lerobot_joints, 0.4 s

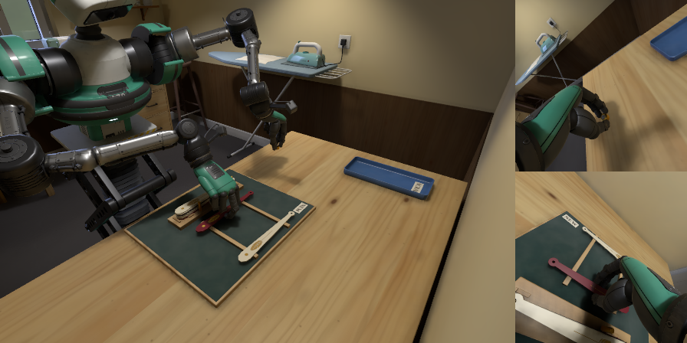R joints 75 24 -81 97 -147 82 -107, 546 4 32, -1 -1 -100, 100 0 -1, 17, tips 15 28 125, 24 59 125, 6 60 125, -10 41 62, -21 39 56. L joints 123 43 -130 101 84 -98 150, 491 305 87, 0 2 -100, 14 -99 -2, 11, tips 15 -33 124, 23 -59 126, 5 -59 125, -10 -41 61, -21 -40 56. Torso joints 218. Base. Camera 981 -398 508, -54 66 -52, 78 63 -1
{"right_j1.pos": 75.1, "right_j2.pos": 23.5, "right_j3.pos": -80.5, "right_j4.pos": 97.3, "right_j5.pos": -146.7, "right_j6.pos": 81.5, "right_j7.pos": -106.7, "right_grip.pos": 18, "right_thumb_x.pos": 14.9, "right_thumb_y.pos": 28.1, "right_thumb_z.pos": 124.8, "right_index_x.pos": 24.3, "right_index_y.pos": 59.4, "right_index_z.pos": 125.4, "right_middle_x.pos": 6.2, "right_middle_y.pos": 60.4, "right_middle_z.pos": 125.0, "right_ring_x.pos": -9.8, "right_ring_y.pos": 41.0, "right_ring_z.pos": 61.9, "right_little_x.pos": -21.3, "right_little_y.pos": 39.4, "right_little_z.pos": 55.9, "left_j1.pos": 123.3, "left_j2.pos": 43.0, "left_j3.pos": -129.9, "left_j4.pos": 101.3, "left_j5.pos": 84.4, "left_j6.pos": -97.8, "left_j7.pos": 150.1, "left_grip.pos": 11, "left_thumb_x.pos": 15.3, "left_thumb_y.pos": -32.9, "left_thumb_z.pos": 124.4, "left_index_x.pos": 23.3, "left_index_y.pos": -58.8, "left_index_z.pos": 125.8, "left_middle_x.pos": 5.5, "left_middle_y.pos": -58.7, "left_middle_z.pos": 125.4, "left_ring_x.pos": -9.9, "left_ring_y.pos": -41.1, "left_ring_z.pos": 61.3, "left_little_x.pos": -21.4, "left_little_y.pos": -40.4, "left_little_z.pos": 55.7, "t1.pos": 218.2, "forward.pos": 0.0, "left.pos": 0.0, "turn_left.pos": 0.0}

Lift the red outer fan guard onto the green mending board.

{"right_j1.pos": 74.9, "right_j2.pos": 23.6, "right_j3.pos": -80.7, "right_j4.pos": 97.4, "right_j5.pos": -147.1, "right_j6.pos": 81.2, "right_j7.pos": -106.4, "right_grip.pos": 21, "right_thumb_x.pos": 15.0, "right_thumb_y.pos": 26.6, "right_thumb_z.pos": 124.8, "right_index_x.pos": 24.2, "right_index_y.pos": 60.6, "right_index_z.pos": 125.6, "right_middle_x.pos": 6.2, "right_middle_y.pos": 61.5, "right_middle_z.pos": 125.1, "right_ring_x.pos": -9.9, "right_ring_y.pos": 41.2, "right_ring_z.pos": 61.9, "right_little_x.pos": -21.0, "right_little_y.pos": 39.4, "right_little_z.pos": 55.8, "left_j1.pos": 123.3, "left_j2.pos": 43.0, "left_j3.pos": -129.9, "left_j4.pos": 101.3, "left_j5.pos": 84.4, "left_j6.pos": -97.8, "left_j7.pos": 150.1, "left_grip.pos": 0, "left_thumb_x.pos": 15.4, "left_thumb_y.pos": -36.2, "left_thumb_z.pos": 122.9, "left_index_x.pos": 23.1, "left_index_y.pos": -56.5, "left_index_z.pos": 125.2, "left_middle_x.pos": 6.0, "left_middle_y.pos": -57.9, "left_middle_z.pos": 125.1, "left_ring_x.pos": -9.9, "left_ring_y.pos": -41.1, "left_ring_z.pos": 61.2, "left_little_x.pos": -20.9, "left_little_y.pos": -40.4, "left_little_z.pos": 55.3, "t1.pos": 218.3, "forward.pos": -0.1, "left.pos": 0.2, "turn_left.pos": 0.0}
